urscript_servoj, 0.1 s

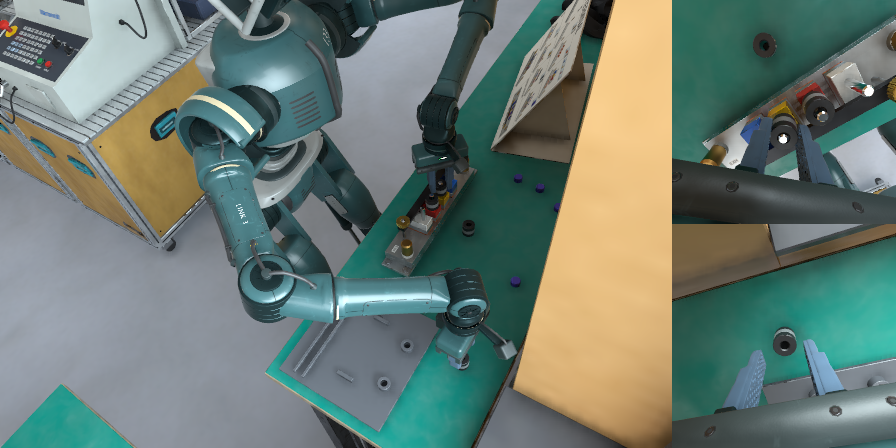R joints 77 43 -91 76 -97 78 -140, 538 -280 59, 0 0 -100, -11 -99 0, 43. L joints 100 23 -116 116 -91 66 -141, 357 59 99, 0 0 -100, -78 -62 0, 27. Torso joints 391. Base. Camera 670 -676 961, -43 48 -76, 86 49 -17
servoj([1.3420, 0.7556, -1.5906, 1.3295, -1.6903, 1.3559, -2.4432]) # right
rq_move(156) # right
servoj([1.7497, 0.3978, -2.0296, 2.0163, -1.5893, 1.1524, -2.4535]) # left
rq_move(193) # left
set_torso([0.391])
set_base([0.000, 0.000, 0.0000])

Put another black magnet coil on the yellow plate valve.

servoj([1.7347, 0.3940, -2.0393, 2.0105, -1.6088, 1.1421, -2.4484]) # left
rq_move(216) # left
set_base([0.000, 0.000, 0.0001])
